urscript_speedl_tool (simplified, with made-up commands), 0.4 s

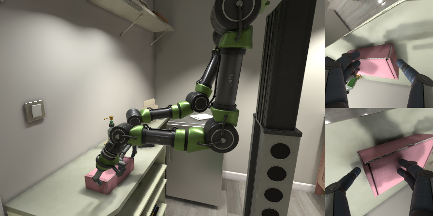R -196 482 866, -35 89 -30, -39 -43 -82, 85, tips 0 -51 146, 12 52 147, -12 50 147. L -222 455 689, -10 88 47, -75 25 -61, 83, tips 0 50 146, 12 -50 147, -12 -50 147. Base. Camera 540, 0 23 97, 100 0 0

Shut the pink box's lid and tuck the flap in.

right: speedl(in_tool([-0.010, 0.013, -0.077, 0.00, 0.00, 0.02]), a=5)
right: rq_move(89)
right: set_thumb([0.000, 0.000, 0.000])
right: set_index([0.000, -0.003, -0.002])
right: set_middle([0.000, 0.000, 0.000])
left: speedl(in_tool([-0.043, 0.008, -0.064, 0.09, 0.05, -0.16]), a=5)
left: rq_move(85)
left: set_thumb([0.000, 0.000, 0.000])
left: set_index([0.000, 0.000, 0.000])
left: set_middle([0.000, 0.000, 0.000])
set_base([0.000, 0.000, 0.000])
